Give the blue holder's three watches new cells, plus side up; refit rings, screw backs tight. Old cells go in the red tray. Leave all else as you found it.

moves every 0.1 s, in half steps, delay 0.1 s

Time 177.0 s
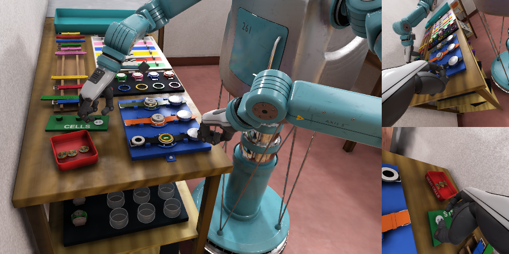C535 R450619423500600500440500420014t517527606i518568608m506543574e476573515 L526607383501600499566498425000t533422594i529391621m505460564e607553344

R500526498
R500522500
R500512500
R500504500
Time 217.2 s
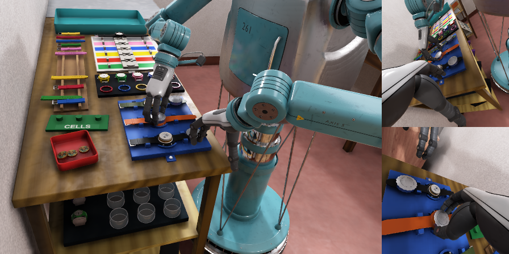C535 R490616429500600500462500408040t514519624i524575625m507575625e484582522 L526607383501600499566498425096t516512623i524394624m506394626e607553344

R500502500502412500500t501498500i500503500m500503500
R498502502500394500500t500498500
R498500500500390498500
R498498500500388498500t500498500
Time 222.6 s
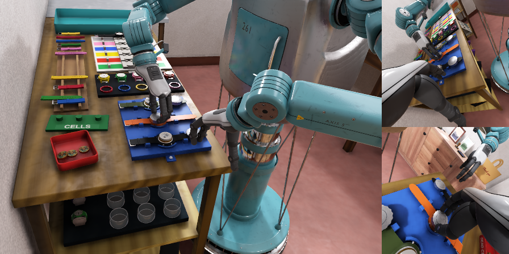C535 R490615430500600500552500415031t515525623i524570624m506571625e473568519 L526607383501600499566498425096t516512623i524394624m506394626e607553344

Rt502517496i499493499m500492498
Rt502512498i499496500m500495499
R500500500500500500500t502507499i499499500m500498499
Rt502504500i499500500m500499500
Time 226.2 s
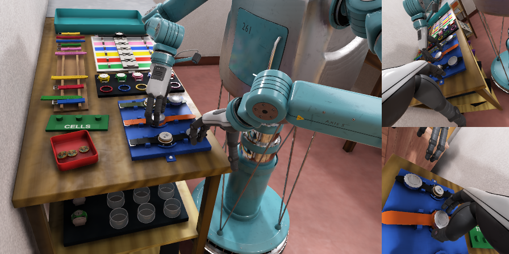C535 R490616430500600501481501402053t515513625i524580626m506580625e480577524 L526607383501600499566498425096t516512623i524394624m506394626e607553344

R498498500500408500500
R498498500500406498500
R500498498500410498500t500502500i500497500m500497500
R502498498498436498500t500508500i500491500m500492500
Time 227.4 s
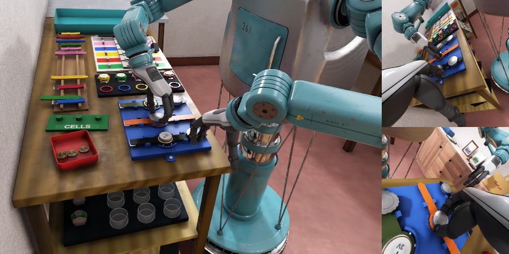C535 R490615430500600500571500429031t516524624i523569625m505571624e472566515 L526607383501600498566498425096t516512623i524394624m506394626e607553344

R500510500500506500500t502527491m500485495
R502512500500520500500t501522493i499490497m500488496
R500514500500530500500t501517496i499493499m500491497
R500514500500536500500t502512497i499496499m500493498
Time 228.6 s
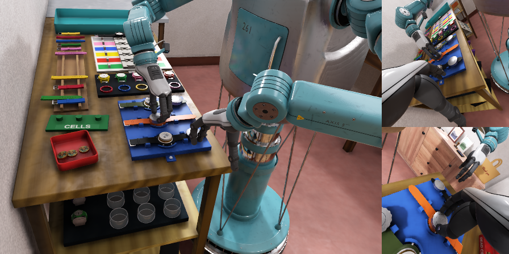C535 R490614429500600500552500414028t513525623i523567624m506570625e472567520 L526607383501600499566498425096t516512623i524394624m506394626e607553344

R500514502500520500500
R500514502500524500500
R500514502500522498500
R500514502500514498500
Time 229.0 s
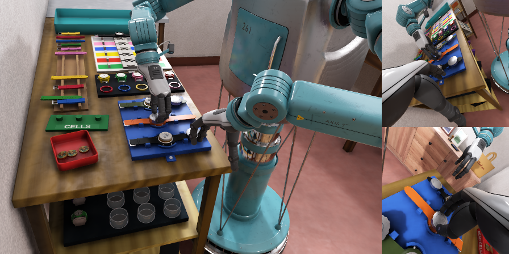C535 R490614429499600500541500409028t512526623i523567624m506569625e473568521 L526607383501600499566498425096t516512623i524394624m506394626e607553344

hold
hold
R499514504500508500500
R499514504500514500500
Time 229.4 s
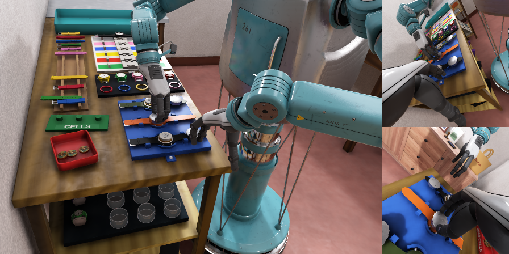C535 R490614429499600500537500407028t511526623i523567624m506569624e473568522 L526607383501600499566498425096t516512623i524394624m506394626e607553344

R499514504500516498500
R500514502500514498500
R502514502502510498500
hold
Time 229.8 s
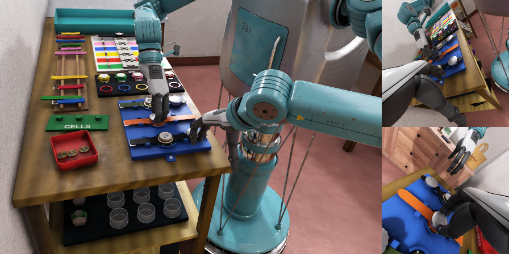C535 R490614429499600500527500404027t511526623i523567624m506569624e474569523 L526607383501600499566498425096t516512623i524394624m506394626e607553344

Rt505504500i500498500m500497500
hold
Rt505506499i500497500m500496499
R500500500500500500500
Rt505508499i499497500m500496499
Rt505509498i499496499m500495498
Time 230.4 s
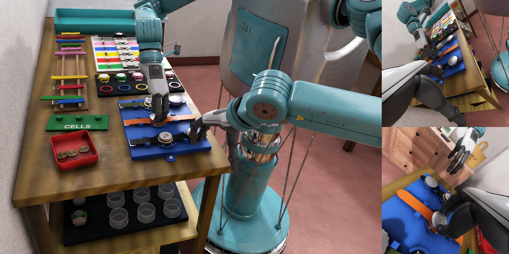C535 R490614429499600501527501404027t511526623i524567625m506569625e474569523 L526607383501600499566498425096t516512623i524394624m506394626e607553344

Rt504511498i499496499
Rt504512498m500494498
R500506502t504508499i500499500m500497499
R501512504t504498500i500506500m500504500
R501514504t504489501i500513501m500510501
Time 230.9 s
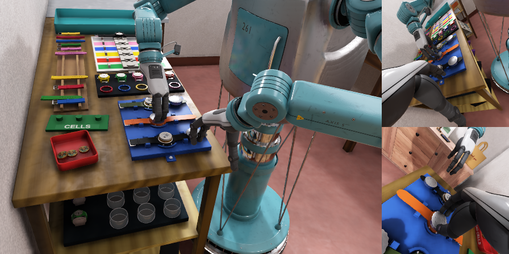C535 R490614429499600500527500404027t512526624i524566625m506569625e474569523 L526607383501600499566498425096t516512623i524394624m506394626e607553344

Rt504487501i500514501m500512501
Rt504485501i500511500m500508500
R502510502t504487501i500504500
hold
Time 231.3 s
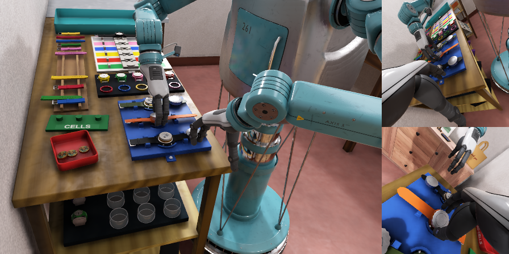C535 R490616430499600501527501404052t515514624i524581625m506580625e474569523 L526607383501600499566498425096t516512623i524394624m506394626e607553344

R500500500t500499500i500499500
Rt499503500
hold
R500498500500496500500t499503500
R500496500500488500500
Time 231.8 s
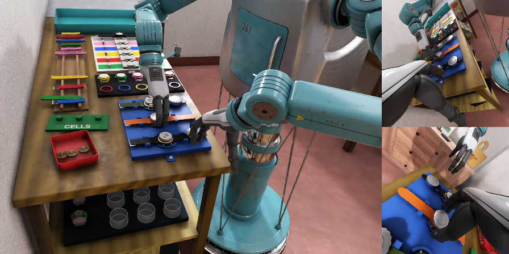C535 R490616430499600500527500404054t516512625i524581625m506580625e474570523 L526607383501600499566498425096t516512623i524394624m506394626e607553344

R500498500500472500500
R500500500500458498500
R500502500500450498500
R500500500500448500500t500501500i500499500m500499500
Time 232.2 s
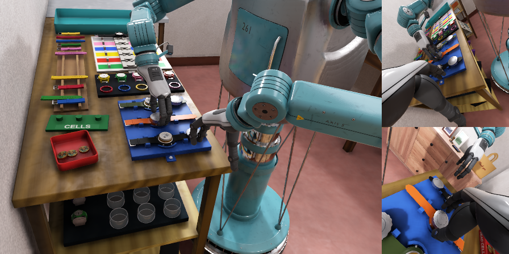C535 R490616430500600500552500415053t515513625i524581625m506580625e473567520 L526607383501600499566498425096t516512623i524394624m506394626e607553344

R500500498500456500500t500506500i500493500m500493500
R500500498500470500500t500512500i500488500m500489500
R500500500500484500500t500507500i500497500m500497500
Rt501519496i499493498m500493498
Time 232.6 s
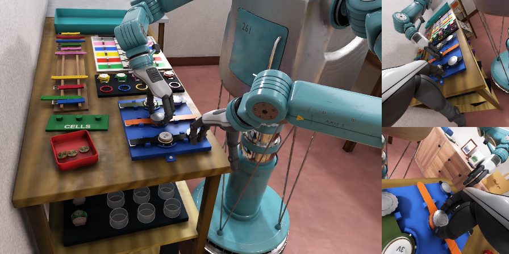C535 R490616429500600500570500429040t515519625i524573626m506573625e472566516 L526607383501600499566498425096t516512623i524394624m506394626e607553344

Rt503532490i498486496m500487495
R500502500t503536487i498482495m499483494
hold
Rt504531489i498481496m499484495
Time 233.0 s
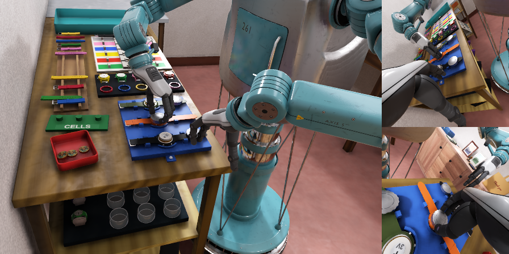C535 R490615429500600500571500430027t514528623i523569624m505571624e472566515 L526607383501600499566498425096t516512623i524394624m506394626e607553344

Rt504528490i499486497m500485495
R500510500502504500500t503523493i499489498m500487496
R500512502502518500500t503519494i500492498m500490496
R500514502500530500500t502513496i500495499m500493497
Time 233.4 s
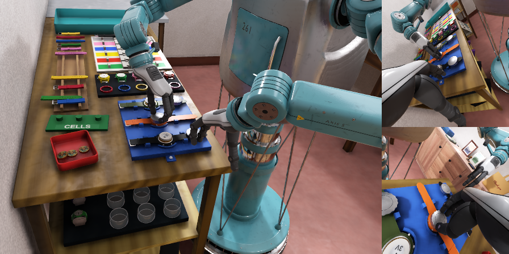C535 R490614429500600500570501428026t514527623i523568624m506570625e472566515 L526607383501600499566498425096t516512623i524394624m506394626e607553344

R500514502500534500500t503508498i500498499m500496498
R500514502500532500500t503504499i500499500m500497499
R500512502500520500500t503504500i500500501m500498500
Rt504506499i499499500m500497499
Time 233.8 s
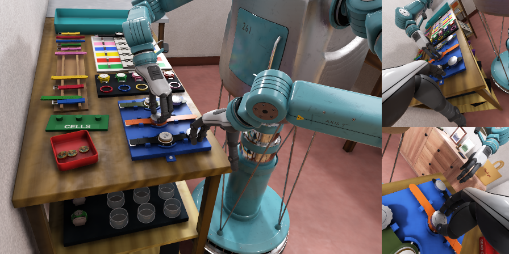C535 R491615429499600500553500415027t512527623i524568624m506570625e472567519 L526607383501600499566498425096t516512623i524394624m506394626e607553344

Rt504509499i499497500m500495499
Rm500496499
Rt504508499i499498500
R498514502502508498500t504507499m500497499
R498514502502516498500t504505499i499500500
R500514502500522500500t504503499m500498499
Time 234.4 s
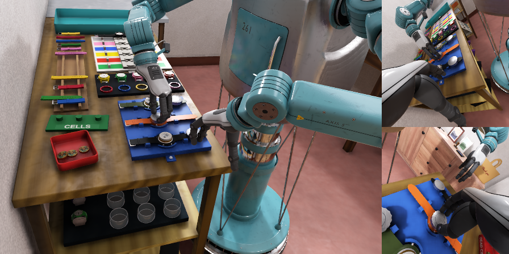C535 R490614429499600500551500414027t511527623i524567625m506569625e472567520 L526607383501600499566498425096t516512623i524394624m506394626e607553344

R500514502500524500500t505503500
R500514502500518500500
Rt505507499i500498499m500497499
Rt506508499
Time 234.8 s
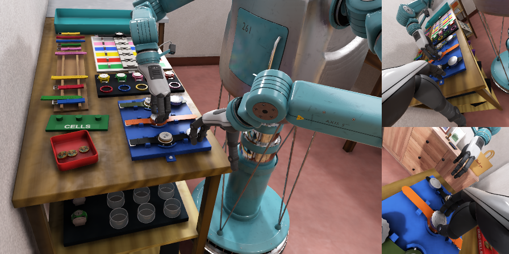C535 R490614429499600500539500408027t510526623i523568625m506569624e473568522 L526607383501600499566498425096t516512623i524394624m506394626e607553344

Ri500498500
hold
R500514502502504498500t506509499i499497500m500497499
R500514502500510498500t506508499
R499514504500514498500t506506499i499498500
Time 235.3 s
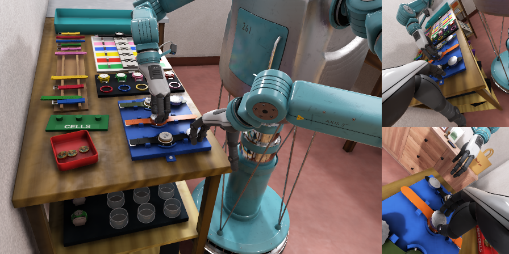C535 R490614429499600500535500406026t510527623i524568625m506568624e473568522 L526607383501600499566498425096t516512623i524394624m506394626e607553344

R501514504500516498500t506505499i499499500m500499500
R502514502502514498500t506504500
Rt506503500i499499500
R502512502500504500500t506504500
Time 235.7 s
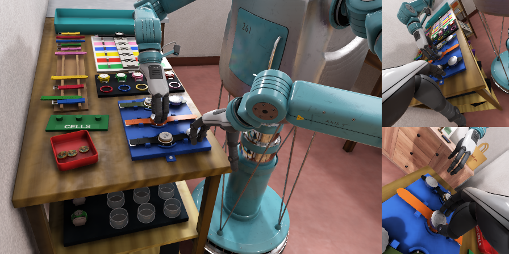C535 R490615429499600500528500404027t510527623i524568625m506568624e474569523 L526607383501600499566498425096t516512623i524394624m506394626e607553344

hold
hold
R500500500500500500500t506503500
hold
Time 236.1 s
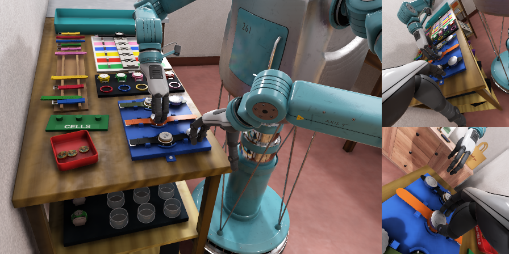C535 R490614429499600500528500404027t510527623i523569625m506568624e474569523 L526607383501600499566498425096t516512623i524394624m506394626e607553344

hold
hold
hold
R500500500500500500500
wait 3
R502504500i500499500
R504510503500502498500t502498500i500503500m500504500
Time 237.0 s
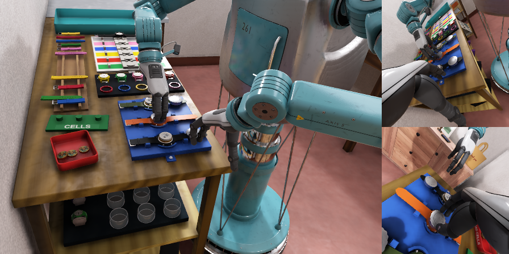C535 R490614429498600500528500404026t513527623i523568625m506568624e474569523 L526607383501600499566498425096t516512623i524394624m506394626e607553344

R504514503t502491501i501509500m500509501
R504514503502502498500t503487501i501512500m500512501
Rt503486501
Rt505485501
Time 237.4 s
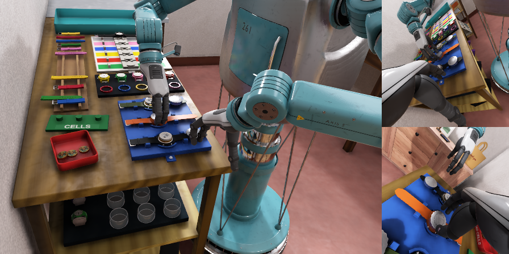C535 R490615429499600500527501404045t513519624i524579625m506579625e474569523 L526607383501600499566498425096t516512623i524394624m506394626e607553344

R499508504t504488501
Rt501497500
R500500500t499502500
Rt499504500
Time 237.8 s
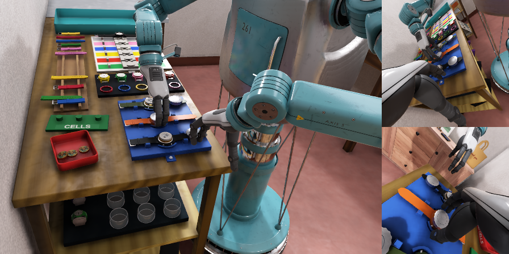C535 R490616430499600501527501404056t516509624i524581625m506580625e474570523 L526607383501600499566498425096t516512623i524394624m506394626e607553344

R500498500500498500500
R500498500500490500500
R500498500500480500500
R500498498500466500500
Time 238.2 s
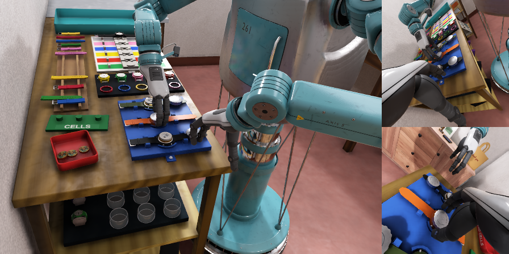C535 R490616430499600500534501406053t515513624i524581625m506580625e474569523 L526607383501600499566498425096t516512623i524394624m506394626e607553344

R500500500500454500500
R500500500500448500500
R500500500500452498500t500504500i500496500m500496500
R500500500500464500500t500509500i500490500m500490500
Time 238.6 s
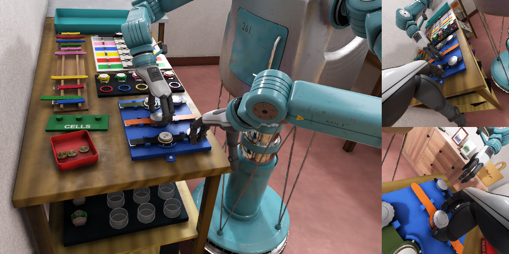C535 R490616430499600500560500420052t515513624i524580625m506580625e472567519 L526607383501600499566498425096t516512623i524394624m506394626e607553344

R500500500500476500500t500502500i500499500m500499500
Rt500512498i499495499m500495498
R498502500t502526493i498489498m500489496
Rt503538487i498480496m499481494
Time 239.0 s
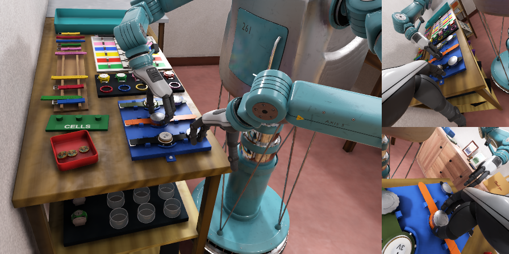C535 R490616430500600500571500430039t516520624i524574625m506574624e472566515 L526607383501600499566498425096t516512623i524394624m506394626e607553344

hold
Rt503531489i498483496
R500510500t503528490
Rt503526491i498488497m500486495
R500510500500510500500t502520494i499491498m501489497
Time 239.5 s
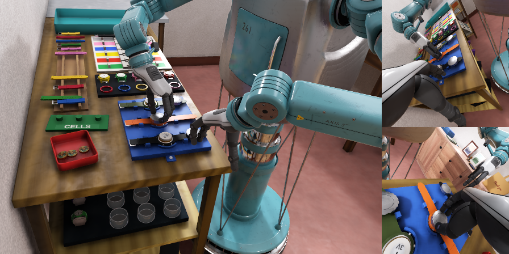C535 R490615430500600500571500430027t516527623i524569624m505570624e472566515 L526607383501600499566498425096t516512623i524394624m506394626e607553344

R500512500500524500500t501516496i499493499m501491498
R500514500500532500500t501513497i499495499m500493498
R500514500500536500500t502509498i499497500m500495498
R498514500500526500500t503506499i500499500m500497499
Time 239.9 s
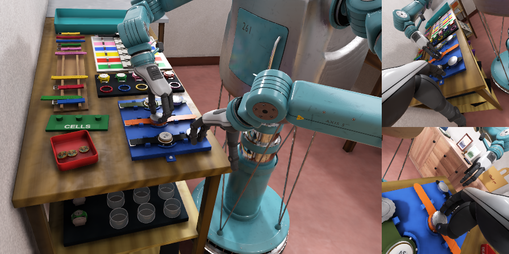C535 R490614429499600500561500421027t513527623i524567624m506570625e472566518 L526607384501600499566498425096t516512623i524394624m506394626e607553344

R498514502500514500500t504504499i500501500m500498499
Rt504504500
Rt504505500i499500500
Rt504503500i499500500
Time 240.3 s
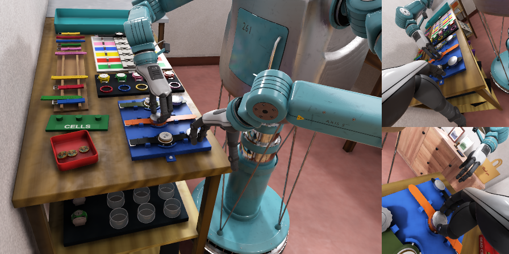C535 R490615429499600500552500414027t511527623i524568624m507570625e472567520 L526607383501600499566498425096t516512623i524394624m506394626e607553344

Rt504501500i499501500m500499500
R500514502500508498500
R500514502500514498500
R500512502500516498500t503504500i500498500m500497499
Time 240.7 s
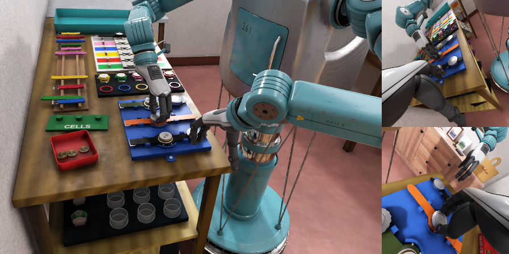C535 R490615429499600500548500412028t512527623i523569624m507570625e473567520 L526607383501600499566498425096t516512623i524394624m506394626e607553344

R502512502500514498500i500497500
R502512502500510498500t504506500m500496499
Rt504507499i500497500
Rt505508499i500497500m500496499
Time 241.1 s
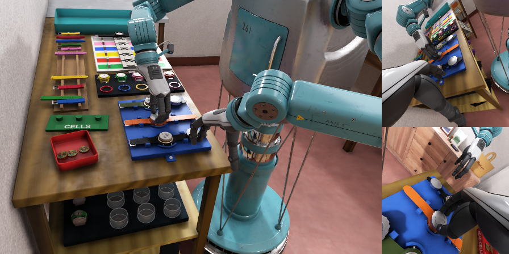C535 R490614429499600500542500409027t511527623i524568625m507569625e473568521 L526607383501600499566498425096t516512623i524394624m506394626e607553344

Rt505509499i499496500m499495499
Rt505510498i499496499
R502510502
R500502500t505508499i500497499m500496499
Rt505505499i500499500m500498499
R500502500500502500500t504497501i500505501m500504500
R500502500t503489501i500510501m500509500
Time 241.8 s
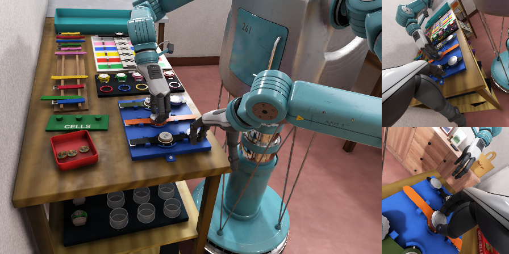C535 R490614429500600500542500409027t512527623i524568625m506569625e473568521 L526607383501600499566498425096t516512623i524394624m506394626e607553344

Rt503487501i500511500m500510500
Rt503486501
R500502500500500500500m500503500
Rt500498500i500501500
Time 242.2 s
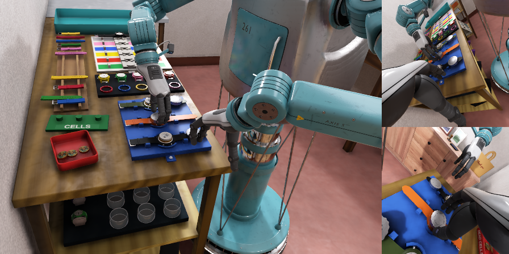C535 R490615429500600500541500409049t515515625i524579625m506578625e473568521 L526607383501600499566498425096t516512623i524394624m506394626e607553344

R500498500t499501499 Lt500496501i500503501m500501500
R501490504 L497502510500502500500t500491502i500511502m500506500
R503480508t500501500 L493504523500506500500t500486501i500516501m500512500
R511480526500498500500 L486506543500510500500t500488500i500513500m500511499
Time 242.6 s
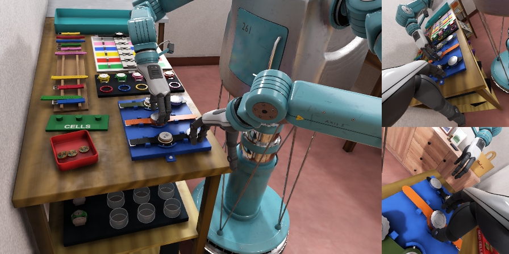C535 R490614429500600500542500409051t515513624i524580625m506579625e473567521 L526607384501600499566498425096t515509624i524399625m506396626e607554344

R522490549e496488546 L480508562500514500500i500510500m500511500
R531498573500496500500 L476512578500518500500i500510500m500512500
R534500583 L473512585500520500500t499500499i500505500m500512500
R536500581500496498500 L475512583500518500500t499498498i500504500m500505500
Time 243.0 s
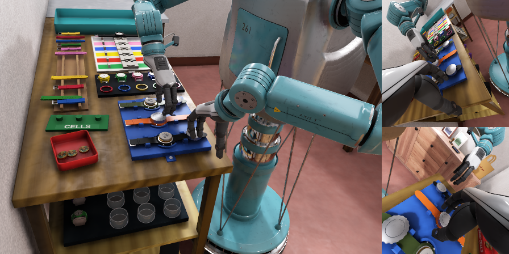C535 R494611439499600500543500410051t515514624i524580625m506579625e472565530 L522609396501600498558498419067t516495626i524415626m506411625e598560346

R533502575502496498500 L476510576502516500500t500492500i500502500m500505500
R524502560502496500500 L482510560502514500500t500498500m500501500
R519502543 L487506541500510500500
R511500522 L493504521t500496500m500501500
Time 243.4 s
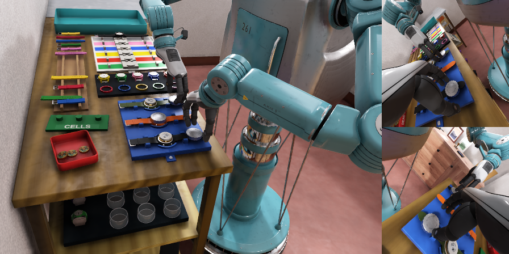C535 R501611455499600500545501411051t515514624i524580625m506579625e476562546 L517611413501600499547498412057t515492625i524419625m506419625e583567351

Lt500496500
R500500500 L500500502
L500500500t500498500i500502500m500502500
Lt500492499i500505499m500505499
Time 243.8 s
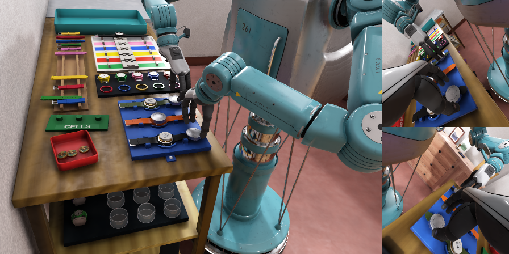C535 R502611457499600500546501411051t515514624i524580625m506579625e476562547 L516611414501600498546498411054t515489625i524420625m506420625e582567352

R498502500 L500504500t500500499i500501500m501500500
R496510499 L498510500t499500500i500498500
R496518499 L498518500t500502500
R496522499 L498522500m500499500
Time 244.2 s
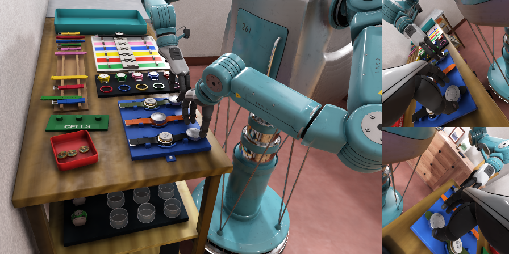C535 R502612457499600501546501411051t515514624i524580625m506579625e476562547 L516612414501600499546498411050t515486624i524421625m507421625e582568352

R498522500 L500522500
R500516500 L500516502
R500510500 L500510502
hold
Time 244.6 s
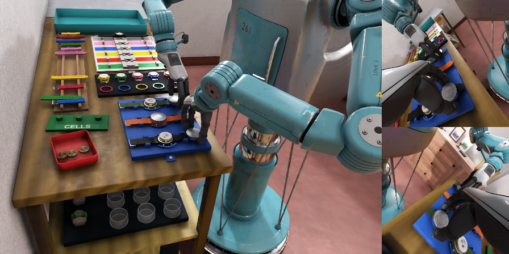C535 R502616457499600501546501411051t515514624i524580625m506579625e477564547 L516616415501600499546498411051t515486624i524420625m507420625e583569353

R500502500 L500502500
Rt500501500i500499500m500499500 Lt500499500i500501500m500501500
Rt500507500i500493500m500494500 Lt500493500i500507500m500507500
Rt500503500i500496500m500496500 Lt500497500i500504500m500504500
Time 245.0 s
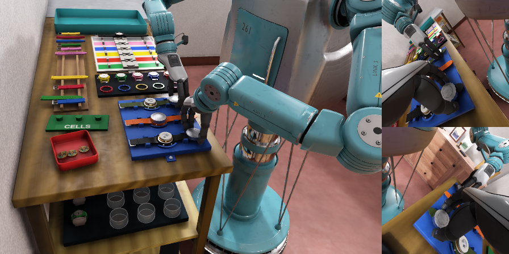C535 R501617457499600501546501411050t515514624i524579625m506579625e477564547 L516617415501600499546498411050t515486624i524420625m507421625e583570353

Rt500505500m500498500 Lt500495500i500502500
Rt500502500i500498500m500498500 Lt500498500i500502500m500503500
Rt500504500i500495500m500496500 Lt500496500i500505500m500505500
Rt500499500 Lt499500500m500502500
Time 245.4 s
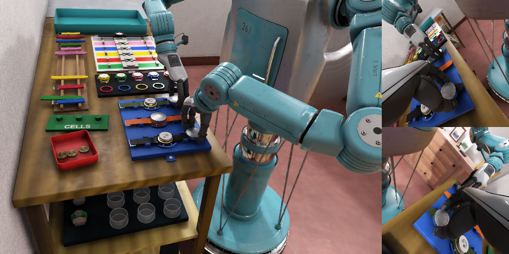C535 R502617457499600501546501411041t515519625i524575625m506575625e477564547 L516617415501600499546498411041t515481624i524425625m507425625e583570353

Rt500503500i499500500m501500500 Lt500499500i501500500
Rt500509498i499499499m500499499 Lt500493499i500501499m500502499
Rt501515497i499497499m500497499 Lt501488498i499503499m499505498
Ri500494499m499495498 Lt501486498i499506499m499507498
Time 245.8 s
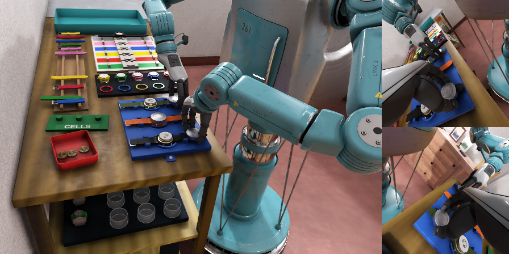C535 R501617457499600501546501411039t515521624i524574625m506574625e477564547 L516617415501600499546498411039t515481624i524427625m507427625e583570353

Ri500492499m500493498
Li499506499
R500490500i499493499 L500490500
R500478500t501512498 L500478500
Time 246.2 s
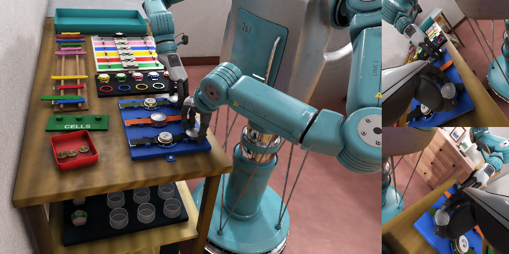C535 R502617457499600501546501411038t515521624i524573625m507574625e477564547 L516617415501600499546498411038t515480624i524427625m506427625e583570353

R494474497500496500500 L496472497500496500500
R488478496500490500500 L490478497500490500500
R479488493500480498500 L479488491502482500500
R471496490500472498500 L469494490502474500500
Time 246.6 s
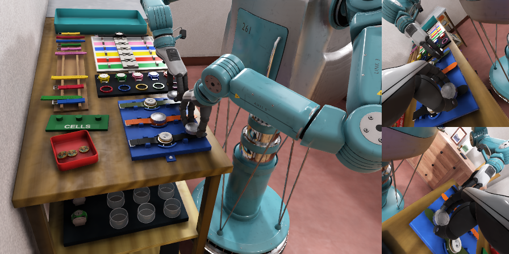C535 R499612456500600501552501415038t515521624i524573625m507574625e475562546 L514612414501600499552499415038t515480624i523427625m506427625e582568352

R465498487500466500500 L463498487500466502500
R461500487500464500500 L461500487500464502500
R461500487500464500500 L461500487502464502500
R461500487500464500500 L461500487502464500500
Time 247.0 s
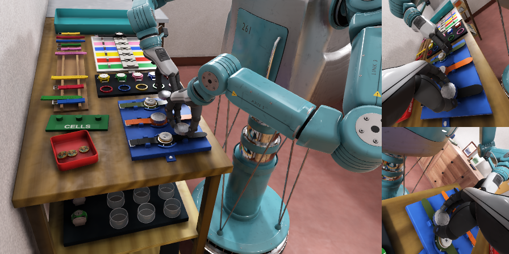C535 R492612454500600500569500428038t515521624i524573625m507574625e473561541 L507612412501600500569499428038t515480624i523427625m506427625e581569353

R461500487500464500500 L463502487500466500500
R463500487500466500500 L465502487500468502500
R473500490500474500500 L473500490500474502500e489504507
R481500493500482500500 L481498493500482502500e491500505
